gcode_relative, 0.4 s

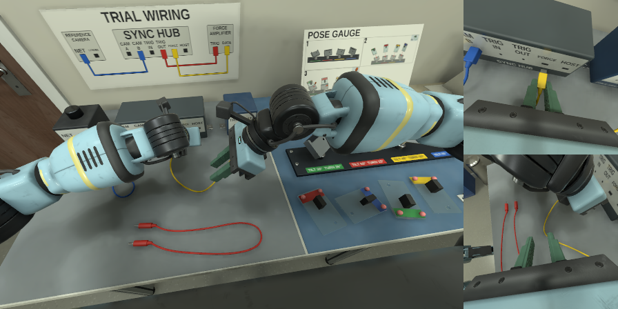R 432 -8 113, 6 64 -76, 100 -9 1, 28. L 600 81 50, 67 0 -74, 0 -100 -1, 15. Base. Head -8 50. Camera 188 -10 460, 63 -9 -77, -14 -99 0

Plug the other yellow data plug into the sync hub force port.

T2 G91 G1 X9.2 Y0.4 Z0.9 A-0.5 B0.1 C0.3 S0.0
